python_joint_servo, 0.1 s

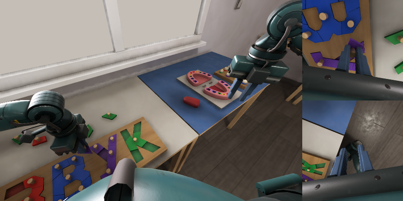R joints 86 78 -62 122 -78 111 77, 341 -346 237, 0 0 -100, -53 -85 0, 24. L joints 85 55 -93 130 -97 87 -16, 338 189 81, 0 1 -100, 100 -2 0, 13. Torso joints 295. Base. Camera 110 -15 487, 71 -14 -69, -19 -98 0
right.servo_j([1.505, 1.369, -1.083, 2.121, -1.357, 1.937, 1.341])
right.gripper.move(0.024)
left.servo_j([1.480, 0.962, -1.626, 2.268, -1.691, 1.514, -0.276])
left.gripper.move(0.013)
torso.move(0.295)
base.move(0.000, 0.000, 0.000)

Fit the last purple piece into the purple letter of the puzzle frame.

right.servo_j([1.503, 1.370, -1.084, 2.122, -1.358, 1.934, 1.341])
left.servo_j([1.460, 0.829, -1.629, 2.253, -1.706, 1.515, -0.533])
left.gripper.move(0.000)
torso.move(0.296)
